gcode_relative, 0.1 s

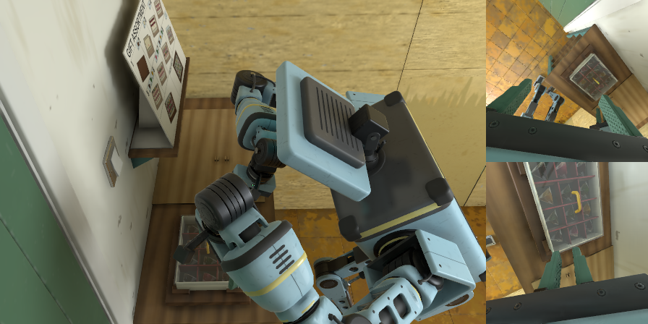R 442 -60 178, 43 -1 -90, 90 -4 43, 20. L 496 249 397, 9 -14 -99, 44 -88 16, 110. Camera 473 723 1150, -4 -69 -72, -100 7 -1

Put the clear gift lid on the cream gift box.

T1 G91 G1 X-0.2 Y-1.0 Z1.1
T2 G91 G1 X0.0 Y-0.1 Z0.0
